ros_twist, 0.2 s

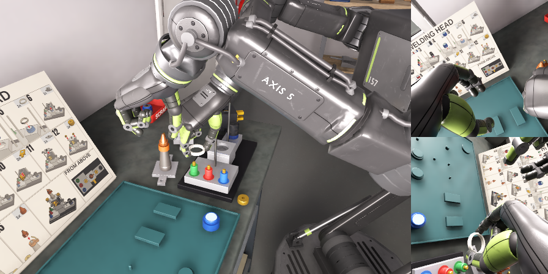R 567 81 147, 7 -15 -99, 92 40 0, 18, tips 17 23 124, 15 67 125, 7 45 63, -10 43 56, -22 42 51. L 645 155 244, -9 -16 -98, -87 50 0, 44, tips 15 -17 124, 24 -76 125, 6 -76 126, -10 -41 66, -21 -39 59. Base. Camera 632 605 507, -13 -84 -53, -99 15 1

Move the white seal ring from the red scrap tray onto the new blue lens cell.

right_twist: {linear: {x: -0.058, y: 0.204, z: -0.049}, angular: {x: 0.03, y: -0.03, z: 0.20}}
right_gripper: {position: 0.003}
right_thumb: {thumb_x: 0.000, thumb_y: 0.000, thumb_z: 0.000}
right_index: {index_x: 0.000, index_y: 0.000, index_z: 0.000}
right_middle: {middle_x: 0.000, middle_y: 0.000, middle_z: 0.000}
right_ring: {ring_x: 0.000, ring_y: 0.000, ring_z: 0.000}
right_little: {little_x: 0.000, little_y: 0.000, little_z: 0.000}
left_twist: {linear: {x: 0.000, y: 0.003, z: 0.000}, angular: {x: 0.00, y: 0.00, z: 0.00}}
left_gripper: {position: 0.044}
left_thumb: {thumb_x: 0.000, thumb_y: 0.000, thumb_z: 0.000}
left_index: {index_x: 0.000, index_y: 0.000, index_z: 0.000}
left_middle: {middle_x: 0.000, middle_y: 0.000, middle_z: 0.000}
left_ring: {ring_x: 0.000, ring_y: 0.000, ring_z: 0.000}
left_little: {little_x: 0.000, little_y: 0.000, little_z: 0.000}
cmd_vel: {linear: {x: 0.000, y: 0.000}, angular: {z: 0.00}}
